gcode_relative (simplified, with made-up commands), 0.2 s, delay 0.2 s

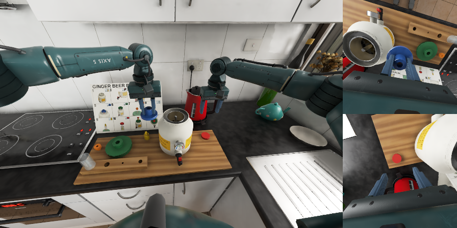R 548 -246 207, 0 0 -100, 1 100 0, 69. L 507 42 258, -1 0 -100, 0 100 0, 31. Base. Camera 115 -10 536, 79 -9 -61, -11 -99 0

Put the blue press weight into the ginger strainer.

T1 G91 G1 X1.4 Y-6.1 Z-42.1
T2 G91 G1 X6.3 Y-42.7 Z5.2 A0.0 B0.0 C0.0 S23.5
